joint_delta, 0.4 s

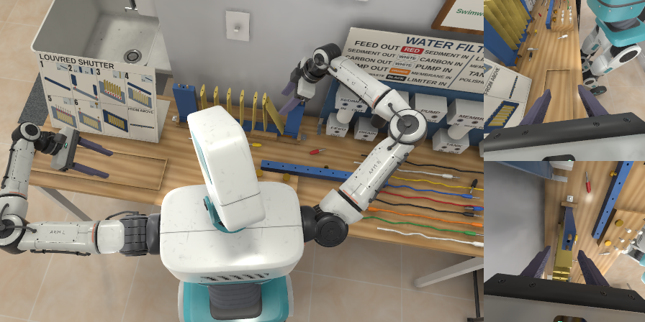R joints -54 136 56 89 -49 70 -46, 512 -196 998, 5 35 -93, -98 21 2, 70. L joints 14 89 -18 88 131 -92 -97, 355 408 913, -6 -66 -75, -100 9 0, 70. Torso joints 307. Base. Camera -212 -7 2106, 42 -3 -91, -6 -100 0

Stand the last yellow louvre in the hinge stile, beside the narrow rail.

R503495496505499500505500 L513479509497480484515500
